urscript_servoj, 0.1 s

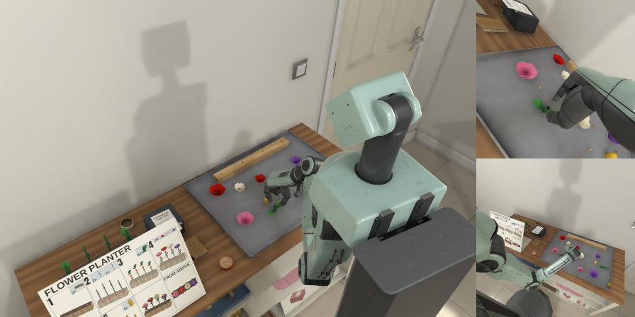R joints 28 9 114 33 -102 -49, 531 -107 62, 0 0 -100, 83 56 0, 15, tips 19 32 148, 20 80 150, 8 53 90, -13 49 80. Torso joints 635. Base. Camera -337 438 1215, 68 -30 -67, -41 -91 -1
servoj([0.4917, 0.1606, 1.9971, 0.5791, -1.7810, -0.8501])
rq_move(222)
set_thumb([0.019, 0.032, 0.148])
set_index([0.020, 0.080, 0.150])
set_middle([0.008, 0.053, 0.090])
set_ring([-0.013, 0.049, 0.080])
set_torso([0.635])
set_base([0.000, 0.000, 0.0000])

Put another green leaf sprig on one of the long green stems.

servoj([0.4832, 0.1341, 1.9622, 0.5624, -1.7216, -0.8827])
rq_move(223)
set_thumb([0.020, 0.032, 0.148])
set_middle([0.008, 0.052, 0.089])
set_base([0.000, 0.000, -0.0005])
